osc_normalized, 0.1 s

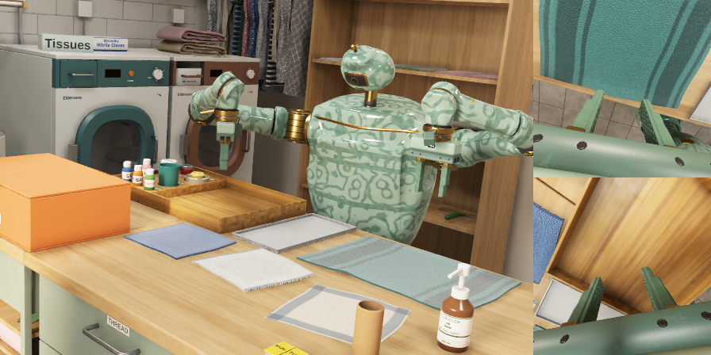R 478 -271 152, -1 0 -100, -82 -57 1, 54. L 471 316 188, 0 1 -100, -15 -99 -1, 50. Base. Camera 2022 754 545, -85 -48 -22, -51 86 8

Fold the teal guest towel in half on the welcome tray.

[0.062, 0.084, -0.001, -0.003, -0.003, 0.087, 0.02, -0.012, 0.007, -0.012, 0.001, 0.001, -0.012, 0.09, 0.000, 0.000, 0.000]
